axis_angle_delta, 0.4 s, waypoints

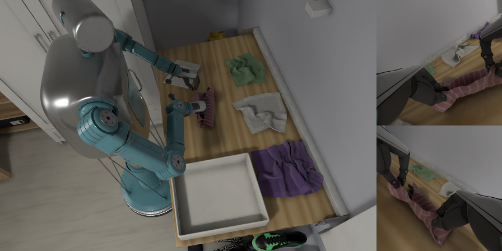R 387 51 852, 4 30 -95, 99 11 7, 0, tips 14 38 125, 21 48 125, 5 50 124. L 396 194 869, 17 -20 -96, -99 -4 -16, 0, tips 14 -37 125, 17 -51 126, 4 -49 126. Base. Camera 305 -713 1915, 1 55 -84, 98 -18 -11

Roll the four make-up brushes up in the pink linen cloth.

right position: 2.3 0.1 0.5; rotation: -0.40 0.89 -0.22 4.3; thumb: 0.3 2.4 -0.9; index: -0.2 -1.4 -0.7; middle: 0.0 -0.6 -0.3
left position: 2.6 0.1 0.7; rotation: 0.07 0.97 -0.21 6.3; thumb: 0.4 -2.4 -0.9; index: 0.3 1.6 -0.7; middle: 0.1 0.9 -0.5
base: 0.0 0.0 0.0
